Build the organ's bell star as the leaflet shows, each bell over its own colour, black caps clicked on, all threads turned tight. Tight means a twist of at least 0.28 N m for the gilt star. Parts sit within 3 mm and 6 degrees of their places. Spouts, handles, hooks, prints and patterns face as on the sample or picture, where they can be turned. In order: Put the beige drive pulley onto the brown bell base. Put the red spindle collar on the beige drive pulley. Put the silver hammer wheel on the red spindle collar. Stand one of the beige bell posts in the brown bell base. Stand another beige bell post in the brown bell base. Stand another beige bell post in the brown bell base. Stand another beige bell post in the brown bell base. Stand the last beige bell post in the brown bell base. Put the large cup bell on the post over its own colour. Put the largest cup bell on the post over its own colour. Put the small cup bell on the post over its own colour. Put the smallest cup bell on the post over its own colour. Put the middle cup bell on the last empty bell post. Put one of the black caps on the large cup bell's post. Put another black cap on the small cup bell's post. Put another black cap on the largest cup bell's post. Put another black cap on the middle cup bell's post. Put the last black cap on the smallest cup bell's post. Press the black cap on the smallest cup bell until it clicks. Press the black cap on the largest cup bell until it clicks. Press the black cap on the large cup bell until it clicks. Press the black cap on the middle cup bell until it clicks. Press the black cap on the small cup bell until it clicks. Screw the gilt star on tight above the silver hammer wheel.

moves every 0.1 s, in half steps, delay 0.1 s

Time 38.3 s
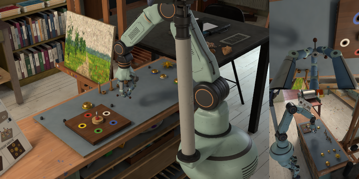C530 R476717624499600501401500485015t500487646i515508647m485508646e533599588

R428482419497494501500
R428482419500494500500
R428484419500496500500
R429488417499496502500
R435500427499494502500
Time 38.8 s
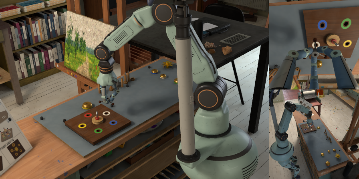C530 R457713602500600501402500481015t500487646i515508647m485508646e526600580

R446508438497494501500
R464514461497496501500
R482514481
R492508492
R497504497
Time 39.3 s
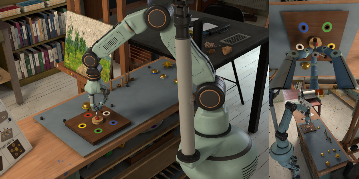C530 R446715590499600500403499478015t500487646i515508647m485508646e518604576

R499504497
hold
R500500500
hold
Ri488495494m511493494
hold
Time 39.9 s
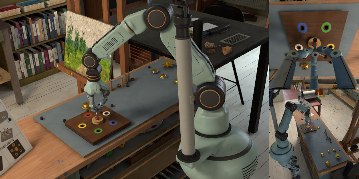C530 R446715590499600500403499478015t500487646i515508647m485508646e517604576

hold
hold
hold
R502504501500498500500
R502508501
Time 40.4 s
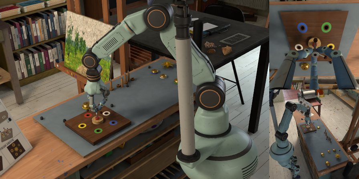C530 R446715590499600500403499477015t500488646i514509647m485508647e517604576

R502512501
R502514501
R500518500
R500524500
R500530500
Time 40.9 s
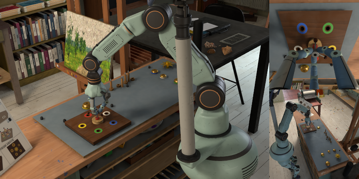C530 R446719590499600500403499477015t500488646i514509647m485508647e516605576

R500530500i489493494m512493494
R500522500
R500512500
hold
hold
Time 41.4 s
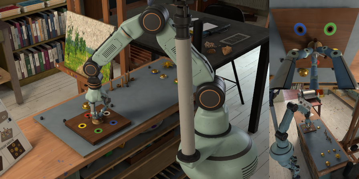C530 R446725590499600500403499477015t500488646i514509646m485508647e513607577

hold
Rt500504498i494497497m506497497
R500498500t500499500i499500500m501500500
Rt500498500i502501500m498501500
Rt500496500i504502500m496502500
R500498500t500489500i508505500m492504500
R500492500i507504500
R500480500i503502500m497502500
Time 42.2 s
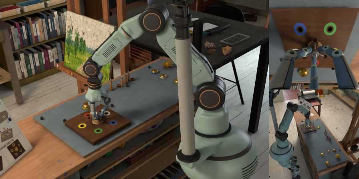C530 R446725590499600500403499477025t500482647i519511647m481511647e513607577

R500468500
R501456509
R498452525
R494460554500502500500
R492472581
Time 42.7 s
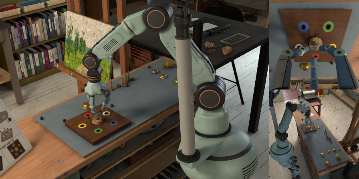C530 R446716592499600500403499477035t500475647i522513647m478513647e517604577

R490488596
R488498599
R489502602
R489502602503502499500
R489502602
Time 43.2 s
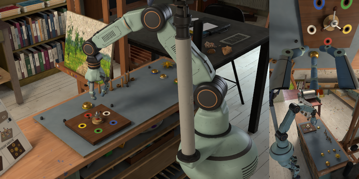C530 R443712617499600500403499478035t500475647i522513647m478513647e515609587

R489502602
R489502602
R489502602500502500500
R489504602
R489506597
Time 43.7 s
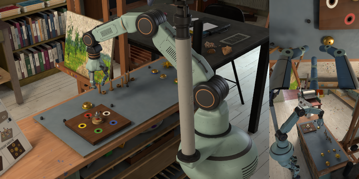C530 R441712645500600500402500479035t500475647i522513647m478513647e510620600

R491508587
R492512570502502501500
R496516546
R498516525
R498508510
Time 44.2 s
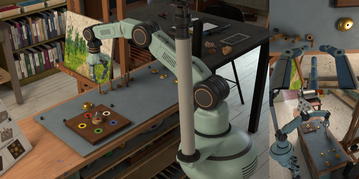C530 R438715665500600500402499480035t500475647i522513647m478513647e505636612

hold
hold
R503506497t500505500i496497500m505497500
R508514497
R507520499t500506500i495497500m505497500
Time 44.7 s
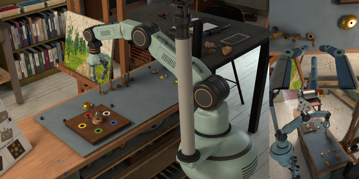C530 R438717667499600500402499480033t500476647i521512647m478512647e505637613

R503522499t500505500i495497500m505497500
R500520500t500505500i495497500m505497500
R498512499t500505500i495497500m505497500
R500506500t500505500i495497500m505497500
Rt500505500i495497500m505497500
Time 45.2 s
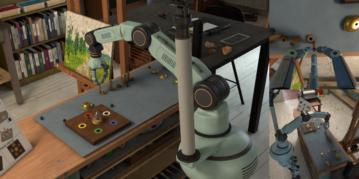C530 R439721666499600500402499480016t500484647i514508647m486508647e505637613

Rt500505500i495497500m505497500
Rt500505500i495497500m506497500
Rt500506499i495497499m506497499
Rt500502499i497499498m503498498
Rt500504497i493496495m506496495
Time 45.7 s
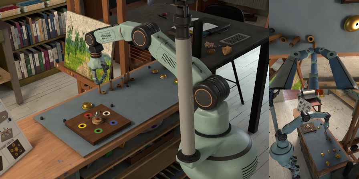C530 R439722666499600500402499480003t500491647i508505648m492505648e505637613

Rt500504497m507496495
hold
Ri494497497m506497497
R499498497
R499486491
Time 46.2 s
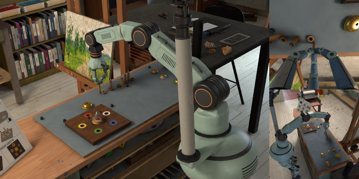C530 R439722666499600500402499480002t500491646i508504646m492504647e505637613

R502474481
R505468452
R507470423
R508470405
R509472397
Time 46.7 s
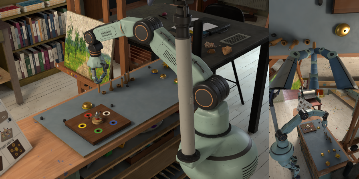C530 R440716656499600501402499480002t500491646i508504647m492504647e508628607

R510474395
R509474397
R509474397
R508474399
R509474397
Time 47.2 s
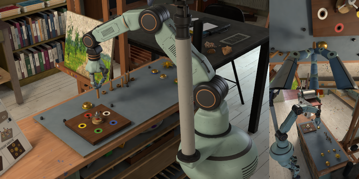C530 R443709629499600501402499480002t500491646i508504647m492504647e514611591

R509474397
R508474399
R507476397
R509480397
R509486397
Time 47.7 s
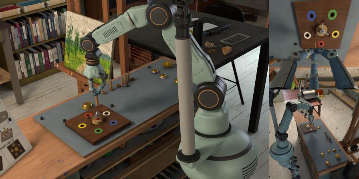C530 R445702601499600501402499480002t500491646i508504647m492504647e521602579

R508496399
R507506403
R505518422
R506530446
R503548473
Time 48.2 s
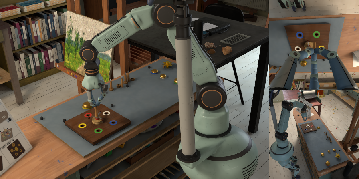C530 R447702575500600501402500480002t500491646i508504647m492504647e524599569

R501560492499500502500
R500548500
R499528502
R499514502i495496497
R500508500
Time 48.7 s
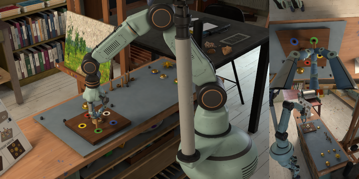C530 R447713571499600501402499480002t500491646i508504647m492504647e520601569

R500504500
hold
hold
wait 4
R503506499
R505514498
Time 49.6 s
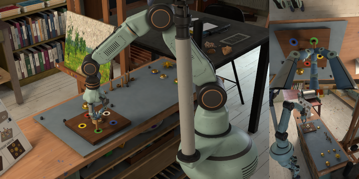C530 R447715571499600501402499480002t500491646i508504647m492504647e519602569

R503516497
R500512500
R500510500
R500512500
R500520500
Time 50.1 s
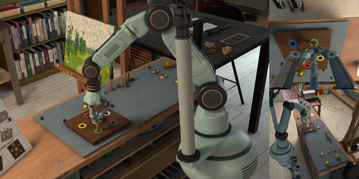C530 R448718571499600501402499480002t500491646i508504647m492504647e518602569

R500524500
R500526500
R500526500
R500526500
R502530501
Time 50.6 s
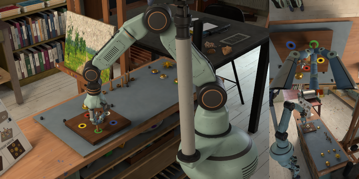C530 R448721571499600501402499480001t500491646i508503646m493504646e516604569

R502530501
R502530501
hold
hold
R502520501t500503499i497499499m503499499
R502510501t500499500i499500500m501500500
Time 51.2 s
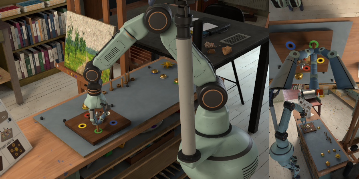C530 R448722571498600500402498480002t500490646i508503645m493503646e516604569

R500506500t500498500i502501500m498501500
R500502500t500495500i504502500m496502500
R500498500t500489500i510506500m489506500
R501492503t500484500i514509501m486509500
R500480504t500489500i510507501m489507501
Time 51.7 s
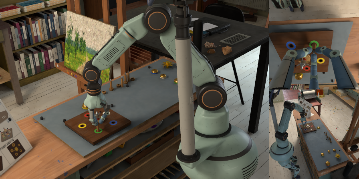C530 R448721571499600501402499480016t500482646i514507645m486507646e516604569

R501470513t500496500m494504501
R502466540
R504468571500502500500
R506480594
R506492603500502500500
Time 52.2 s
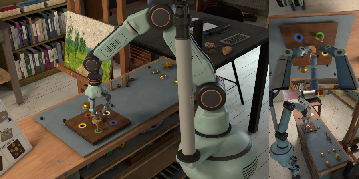C530 R449714582499600500402499481034t500475646i522512646m478512646e520601572

R507498607501504498500
R508500608
R508500610500502500500
R508500610500502500500
R508500610
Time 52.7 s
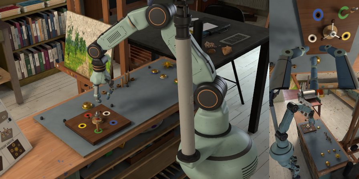C530 R450713611499600499401499483034t500475646i522512646m478512646e520604583

R507500607503502499500
R506500609502504501500
R508500610
R508500610502502501500
R507500607503502499500
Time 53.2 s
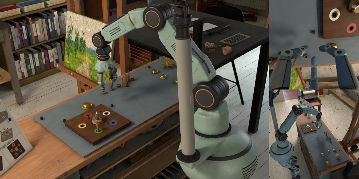C530 R452713641499600499401499485034t500475646i522512646m478512646e518611596

R507502607501504498500
R507504607
R507508596502502501500
R506512579502502501500
R504514552502502501500
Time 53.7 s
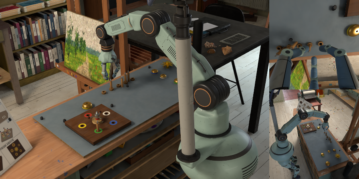C530 R454714668499600500401499487034t500475646i522512646m478512646e515623610

R503516529
R500510511
hold
hold
hold
R501506498t500504500i497498500m504498500
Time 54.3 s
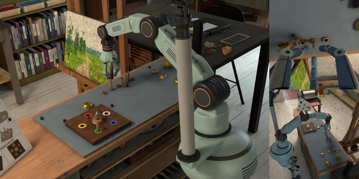C530 R455716674499600500401499488034t500475646i522512646m478512646e514628615

R502512496
R501520498t500504500i497498500m504498500
R500524500t500504500i497498500m504498500
R500520500t500504500i497498500m504498500
R500512500t500504500i497498500m504498500
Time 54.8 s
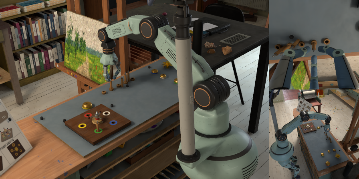C530 R455721674499600500401499488024t500481646i518510646m483510647e514629615

R500506500t500504500i496498500m504497500
Rt500504500m504497500
Rt500504500i496498500m504497500
Rt500504500i496498500m505498500
Rt500504500m505498500
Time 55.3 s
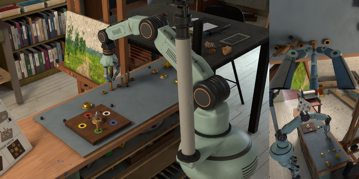C530 R455722674499600500401499488011t500487646i513507646m489506647e513630616

Rt500504500i496498500m505498500
Rt500504500i496498500m505497499
Rt500504500i496498500
Rt500501499i498499499m503498498
Rt500504497i495497496m506496496
hold
